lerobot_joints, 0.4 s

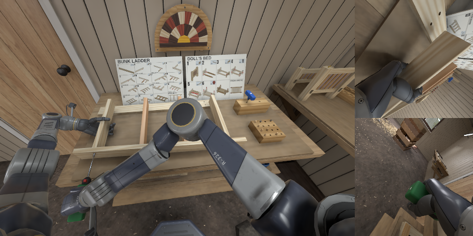R joints -35 90 -122 74 57 -19 41, 241 335 814, 13 17 -98, -16 98 15, 0, tips 18 35 124, 21 48 114, 5 38 111, -10 42 113, -25 57 106. L joints 35 72 -45 2 102 -106 48, 588 309 908, -4 -98 21, -23 22 95, 23, tips 24 -28 121, 21 -74 122, 4 -59 121, -13 -69 121, -26 -95 107. Torso joints 531. Base. Head -4 45. Camera 116 -2 1394, 70 -5 -71, -7 -100 0
{"right_j1.pos": -35.1, "right_j2.pos": 89.5, "right_j3.pos": -121.8, "right_j4.pos": 73.9, "right_j5.pos": 56.7, "right_j6.pos": -19.1, "right_j7.pos": 40.6, "right_grip.pos": 0, "right_thumb_x.pos": 18.3, "right_thumb_y.pos": 34.8, "right_thumb_z.pos": 124.2, "right_index_x.pos": 21.1, "right_index_y.pos": 48.0, "right_index_z.pos": 114.2, "right_middle_x.pos": 5.0, "right_middle_y.pos": 37.9, "right_middle_z.pos": 111.5, "right_ring_x.pos": -9.9, "right_ring_y.pos": 42.1, "right_ring_z.pos": 112.8, "right_little_x.pos": -25.1, "right_little_y.pos": 56.5, "right_little_z.pos": 105.9, "left_j1.pos": 35.2, "left_j2.pos": 71.8, "left_j3.pos": -44.6, "left_j4.pos": 2.4, "left_j5.pos": 102.3, "left_j6.pos": -106.4, "left_j7.pos": 48.2, "left_grip.pos": 24, "left_thumb_x.pos": 24.2, "left_thumb_y.pos": -28.5, "left_thumb_z.pos": 121.0, "left_index_x.pos": 21.0, "left_index_y.pos": -73.8, "left_index_z.pos": 121.9, "left_middle_x.pos": 4.3, "left_middle_y.pos": -59.2, "left_middle_z.pos": 120.7, "left_ring_x.pos": -12.5, "left_ring_y.pos": -69.4, "left_ring_z.pos": 121.1, "left_little_x.pos": -26.2, "left_little_y.pos": -95.1, "left_little_z.pos": 106.9, "t1.pos": 530.6, "forward.pos": 0.0, "left.pos": 0.0, "turn_left.pos": 0.0, "pan.pos": -4.0, "tilt.pos": 44.9}

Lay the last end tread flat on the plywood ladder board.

{"right_j1.pos": -33.5, "right_j2.pos": 89.7, "right_j3.pos": -123.0, "right_j4.pos": 73.0, "right_j5.pos": 59.8, "right_j6.pos": -15.6, "right_j7.pos": 39.0, "right_grip.pos": 0, "right_thumb_x.pos": 14.9, "right_thumb_y.pos": 54.4, "right_thumb_z.pos": 118.3, "right_index_x.pos": 19.2, "right_index_y.pos": 33.8, "right_index_z.pos": 105.3, "right_middle_x.pos": 5.0, "right_middle_y.pos": 36.6, "right_middle_z.pos": 110.6, "right_ring_x.pos": -9.5, "right_ring_y.pos": 36.1, "right_ring_z.pos": 109.0, "right_little_x.pos": -22.9, "right_little_y.pos": 48.3, "right_little_z.pos": 103.3, "left_j1.pos": 36.8, "left_j2.pos": 70.6, "left_j3.pos": -44.6, "left_j4.pos": 5.0, "left_j5.pos": 102.2, "left_j6.pos": -106.2, "left_j7.pos": 51.3, "left_grip.pos": 9, "left_thumb_x.pos": 22.0, "left_thumb_y.pos": -73.8, "left_thumb_z.pos": 96.6, "left_index_x.pos": 19.9, "left_index_y.pos": -48.8, "left_index_z.pos": 116.9, "left_middle_x.pos": 4.3, "left_middle_y.pos": -56.0, "left_middle_z.pos": 119.7, "left_ring_x.pos": -11.6, "left_ring_y.pos": -69.3, "left_ring_z.pos": 121.1, "left_little_x.pos": -27.7, "left_little_y.pos": -90.0, "left_little_z.pos": 108.9, "t1.pos": 531.0, "forward.pos": 0.0, "left.pos": 0.0, "turn_left.pos": 0.0, "pan.pos": -4.0, "tilt.pos": 44.9}
